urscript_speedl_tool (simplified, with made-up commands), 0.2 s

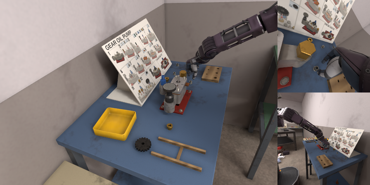R 211 474 789, 0 100 0, -38 0 92, 12, tips 12 22 104, 13 56 105, 5 36 62, -8 34 55, -18 33 50. Base. Camera 518, -6 57 82, 100 10 0

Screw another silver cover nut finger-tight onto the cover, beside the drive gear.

speedl(in_tool([-0.001, 0.002, 0.004, 0.00, 0.00, 0.00]), a=5)
rq_move(218)
set_thumb([0.000, 0.000, 0.000])
set_index([0.000, 0.000, 0.000])
set_middle([0.000, 0.000, 0.000])
set_ring([0.000, 0.000, 0.000])
set_little([0.000, 0.000, 0.000])
set_base([0.000, 0.000, 0.00])
